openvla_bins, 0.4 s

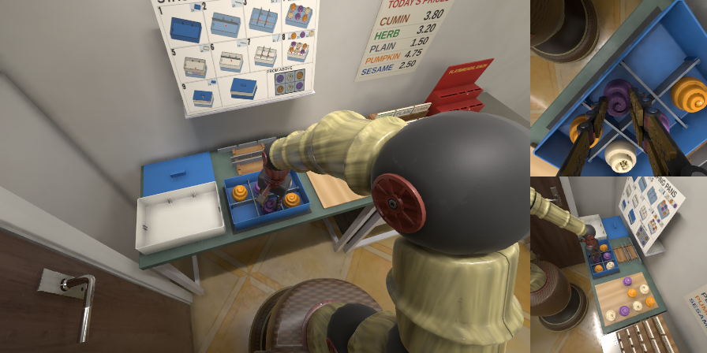R 18 97 808, -6 55 84, -89 -41 20, 36. Base. Camera 769, 0 -57 -82

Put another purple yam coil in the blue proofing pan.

128 128 128 128 128 128 132 128 128 128
